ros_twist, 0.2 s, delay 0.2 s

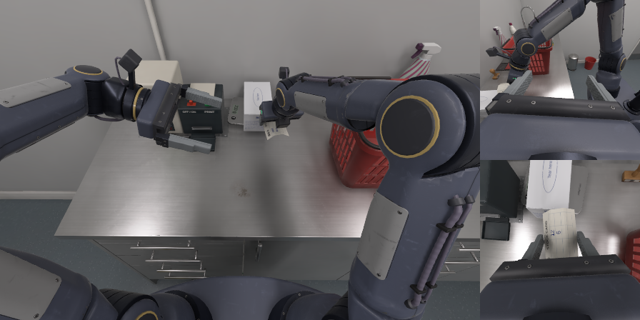R 601 -102 1049, 53 8 -85, 15 -99 0, 67. L 384 61 1235, -9 -96 -27, -99 11 -8, 110. Camera 48 1 1543, 62 0 -78, 1 -100 0

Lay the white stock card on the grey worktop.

right_twist: {linear: {x: -0.054, y: -0.011, z: -0.201}, angular: {x: 0.00, y: 0.03, z: 0.02}}
right_gripper: {position: 0.066}
left_twist: {linear: {x: 0.000, y: 0.000, z: 0.000}, angular: {x: 0.00, y: 0.00, z: 0.00}}
left_gripper: {position: 0.110}
